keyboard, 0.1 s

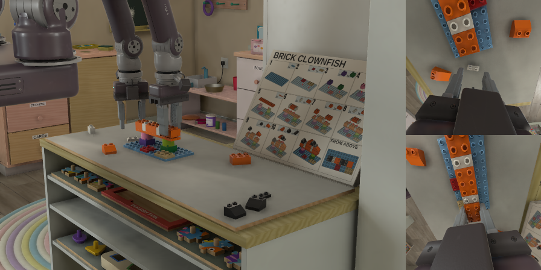R -90 393 1570, 0 100 0, 75 0 66, 31. L -207 413 1723, 0 100 0, -97 0 -25, 46. Base. Camera 472, 0 25 97, 100 1 0

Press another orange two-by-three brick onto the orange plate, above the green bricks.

R> f1 x31
